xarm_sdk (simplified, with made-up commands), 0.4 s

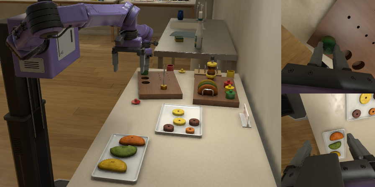R 445 -154 263, 0 0 -100, 100 0 0, 94. L 409 459 71, 0 0 -100, 65 -76 0, 28. Base. Camera 692 -1301 649, -16 91 -39, 98 17 1
right.set_servo_cartesian([445.5, -153.6, 262.6, 179.9, -0.1, 90.2])
right.set_gripper_position(850)
left.set_servo_cartesian([408.9, 458.6, 70.7, 179.9, -0.2, 40.8])
left.set_gripper_position(251)
base.move(0.0, 0.0, 0.0)

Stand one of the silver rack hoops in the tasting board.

right.set_servo_cartesian([445.5, -153.7, 262.6, 179.9, -0.1, 90.2])
left.set_servo_cartesian([408.6, 458.7, 78.3, 180.0, -0.2, 40.8])
left.set_gripper_position(250)
